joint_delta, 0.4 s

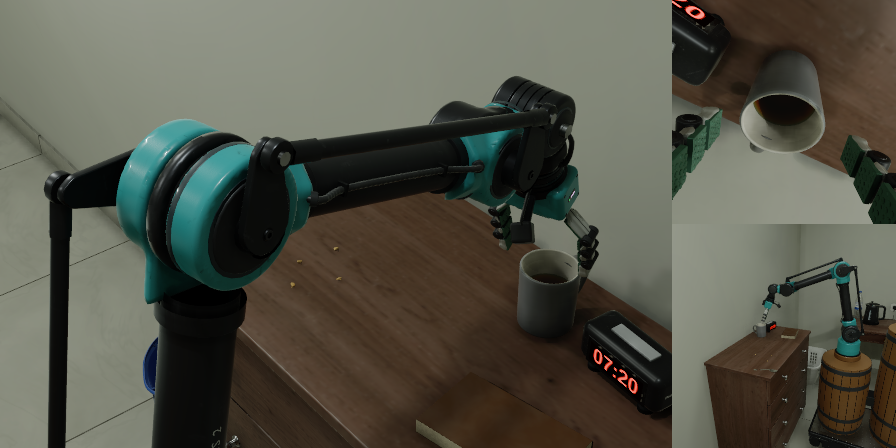R joints -12 13 110 2 71 -8, 850 103 133, 30 10 -95, -33 95 0, 96. Camera -15 -638 988, 48 66 -58, 80 -60 -3

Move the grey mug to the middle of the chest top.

R500506513500500500500
